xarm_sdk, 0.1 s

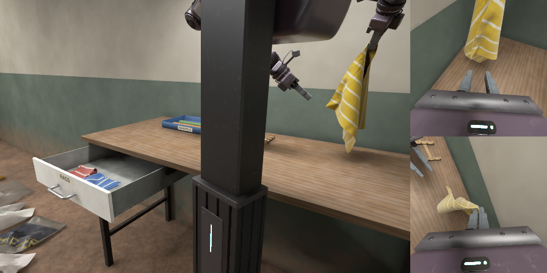R 495 -84 1273, 56 34 -76, 82 -7 57, 2. L 405 83 1090, 49 -60 -63, -80 -60 -5, 29. Base. Camera -516 -378 1202, 62 73 -28, 76 -65 0
right.set_servo_cartesian([495.1, -84.2, 1272.8, 143.1, -18.2, 98.5])
right.set_gripper_position(15)
left.set_servo_cartesian([405.4, 83.0, 1090.4, -175.4, -50.7, -56.5])
left.set_gripper_position(221)
base.move(0.0, 0.0, 0.0)

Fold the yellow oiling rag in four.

right.set_servo_cartesian([495.3, -84.2, 1272.8, 143.1, -18.2, 98.6])
right.set_gripper_position(0)
left.set_servo_cartesian([397.6, 70.8, 1072.3, -178.8, -53.9, -51.3])
